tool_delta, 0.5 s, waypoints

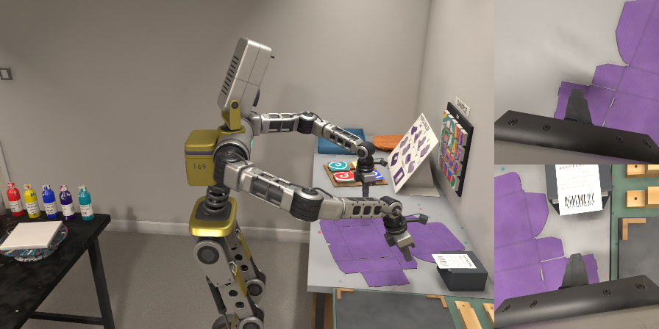R 502 881 1223, 39 92 3, 8 0 -100, 0. L 471 884 1665, 8 100 0, 8 0 -100, 0. Base. Camera 961, -1 40 92, 100 3 0

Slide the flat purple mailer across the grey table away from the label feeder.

R491501567500502500501 L513500566500502501501 B500500500
